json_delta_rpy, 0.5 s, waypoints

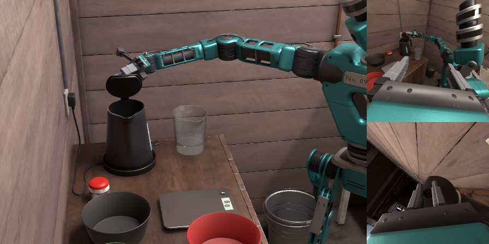R 466 -676 299, 95 27 17, 31 -62 -72, 24. L 303 109 525, -16 -95 -29, -99 17 -2, 94. Camera 1648 487 975, -70 -54 -46, -61 80 -1

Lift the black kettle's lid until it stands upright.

{"right": {"position": {"x": -12.3, "y": -11.9, "z": -3.8}, "rotation": {"roll": 9.1, "pitch": -0.5, "yaw": 3.0}, "grip": 0.21}, "left": {"position": {"x": -0.2, "y": -0.2, "z": 0.0}}}
